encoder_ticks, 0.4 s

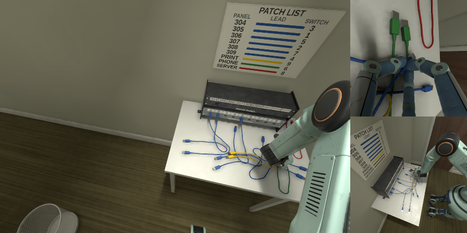R joints 13 47 117 50 -39 54, 468 -247 28, 38 -60 -70, -55 -76 35, 6, tips 0 -13 146, 3 2 142, -13 8 146. Torso joints 266. Base. Camera 47 226 758, 61 13 -79, 21 -98 0
2194,2584,3382,2617,1604,2664,6,0,-13,146,3,2,142,-13,8,146,266,0,0,2048

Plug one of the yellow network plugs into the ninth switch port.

2194,2584,3382,2617,1604,2664,16,0,-19,146,8,5,142,-17,10,146,266,0,0,2048
